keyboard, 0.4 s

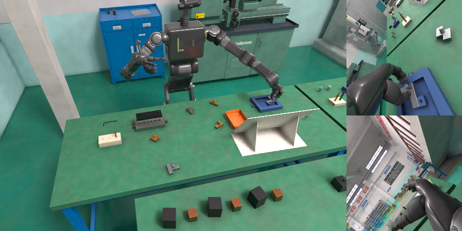R -91 604 1160, 92 -13 -37, -38 -11 -92, 96, tips 15 -12 123, 21 106 124, 4 106 125, -13 107 122, -28 104 102. L 725 1020 1376, -9 99 15, -92 -3 -38, 25, tips 15 -27 124, 23 -67 125, 6 -67 125, -10 -40 64, -21 -38 57. Base. Camera 1081, -1 65 76, 100 2 0

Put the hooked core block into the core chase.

L> a40 r45 s22 k6 e8 l6 z3 ring 0 0 1 little 0 -1 1
